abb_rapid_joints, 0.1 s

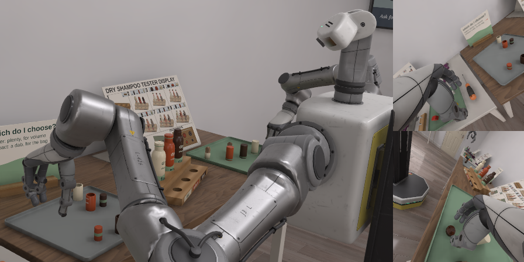R joints 61 93 -83 70 148 -75 -102, 485 -640 889, 0 0 -100, 23 97 0, 40, tips 14 22 134, 26 79 136, 7 79 135, -11 43 71. L joints -16 78 36 135 75 -81 34, 446 497 1052, 0 0 -100, -100 1 0, 57, tips 13 -14 134, 26 -87 135, 7 -87 135, -11 -43 71. Torso joints 680. Base. Camera -295 1131 1497, 52 -80 -28, -82 -56 7
T_ROB_R: MoveAbsJ [60.9,93.3,-82.9,69.9,147.6,-74.6,-101.9], vmax, fine, tool0;
T_ROB_R: g_MoveTo 40.2;
T_ROB_R: Set_thumb [13.9,22.2,133.9];
T_ROB_R: Set_index [25.9,78.6,135.5];
T_ROB_R: Set_middle [6.7,78.7,135.4];
T_ROB_R: Set_ring [-10.9,43.2,71.4];
T_ROB_L: MoveAbsJ [-16.2,78.3,35.9,135.2,75.5,-80.9,33.7], vmax, fine, tool0;
T_ROB_L: g_MoveTo 56.6;
T_ROB_L: Set_thumb [12.7,-14.3,133.6];
T_ROB_L: Set_index [26.1,-87.3,135.0];
T_ROB_L: Set_middle [7.0,-87.0,135.3];
T_ROB_L: Set_ring [-11.0,-43.3,71.3];
Set_torso [679.9];
Set_base [0.0,0.0,0.0];

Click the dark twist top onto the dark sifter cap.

T_ROB_R: MoveAbsJ [60.2,92.9,-82.9,69.7,147.8,-74.0,-102.5], vmax, fine, tool0;
T_ROB_R: g_MoveTo 40.7;
T_ROB_R: Set_thumb [14.0,21.5,133.7];
T_ROB_R: Set_index [26.1,79.4,135.5];
T_ROB_R: Set_ring [-10.9,43.2,71.5];
T_ROB_L: g_MoveTo 56.7;
T_ROB_L: Set_ring [-11.0,-43.3,71.4];
